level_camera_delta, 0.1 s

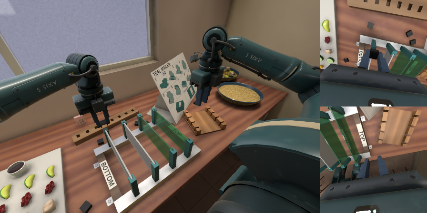R 154 275 411, 0 100 -1, 81 1 59, 24. L -209 333 358, 0 100 0, 81 0 59, 23. Base. Camera 492, 0 59 81, 100 0 0

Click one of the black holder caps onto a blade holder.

R500500500 L500500500500500500477 B500500500
